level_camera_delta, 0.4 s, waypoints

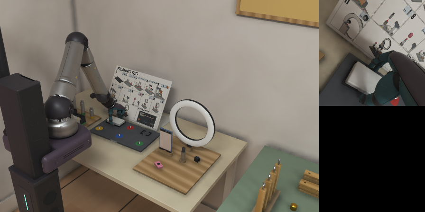R -236 1003 1694, 1 100 0, 53 0 85, 65, tips 15 5 125, 24 85 126, 6 85 126, -10 42 57, -22 42 52. Base. Camera 1781, 1 47 88, 100 -2 0

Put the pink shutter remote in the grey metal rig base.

R501498501500500500503t500500500i500504500m500503500r500498508l501498506 B500500500
